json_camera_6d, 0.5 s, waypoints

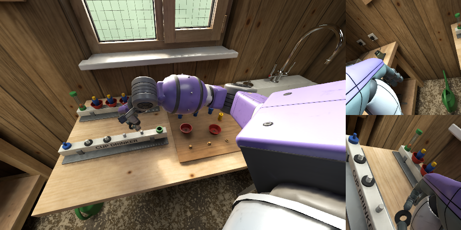R -167 46 506, 0 72 69, -78 -43 45, 13, tips 17 27 107, 17 65 108, 6 45 63, -10 43 55. L -476 170 16, 0 72 70, 69 50 -52, 96, tips 15 12 123, 21 -106 124, 4 -106 125, -13 -107 122. Base. Head -44 44. Camera 474, 0 -72 -70
{"right": {"position": [-0.167, 0.046, 0.506], "rotation": [-0.620, 0.545, -0.565, -0.784, -0.428, 0.449], "gripper": 0.013, "thumb": [0.017, 0.027, 0.107], "index": [0.017, 0.065, 0.108], "middle": [0.006, 0.045, 0.063], "ring": [-0.010, 0.043, 0.055]}, "left": {"position": [-0.476, 0.170, 0.016], "rotation": [0.721, -0.482, 0.497, 0.693, 0.501, -0.519], "gripper": 0.096, "thumb": [0.015, 0.012, 0.123], "index": [0.021, -0.106, 0.124], "middle": [0.004, -0.106, 0.125], "ring": [-0.013, -0.107, 0.122]}, "base": [0.000, 0.000, 0.000], "head": [-0.765, 0.769]}

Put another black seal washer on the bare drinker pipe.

{"right": {"position": [-0.199, 0.075, 0.500], "rotation": [-0.722, 0.482, -0.495, -0.691, -0.501, 0.520], "gripper": 0.000, "thumb": [0.017, 0.032, 0.104], "index": [0.018, 0.057, 0.104], "middle": [0.006, 0.045, 0.063], "ring": [-0.010, 0.042, 0.056]}, "left": {"position": [-0.477, 0.170, 0.016], "rotation": [0.721, -0.483, 0.496, 0.693, 0.501, -0.519], "gripper": 0.096, "thumb": [0.015, 0.012, 0.123], "index": [0.021, -0.106, 0.124], "middle": [0.004, -0.106, 0.125], "ring": [-0.013, -0.107, 0.122]}, "base": [0.000, 0.000, 0.000], "head": [-0.764, 0.768]}
